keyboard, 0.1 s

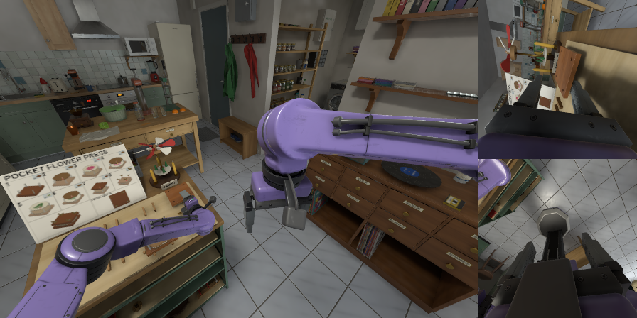R 73 309 214, 0 100 0, 99 0 14, 94. L -255 602 536, -59 24 77, 15 97 -19, 58. Camera 1536, 0 57 82, 100 0 0

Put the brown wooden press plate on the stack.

-
